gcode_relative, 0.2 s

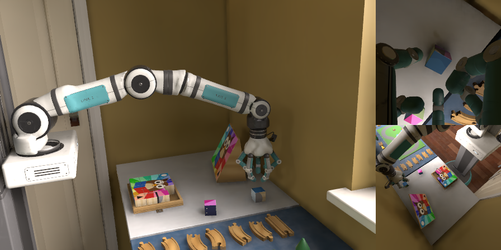R 786 -105 97, 0 0 -100, -43 -90 0, 51, tips 0 -47 147, 26 -8 108, 15 22 146, -16 21 146, -25 -8 108. Base. Camera 258 -1185 631, 24 93 -27, 96 -26 -6

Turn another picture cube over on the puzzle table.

G91 G1 X-0.5 Y-8.3 Z-6.9 A0.0 B0.0 C14.2 S50.5
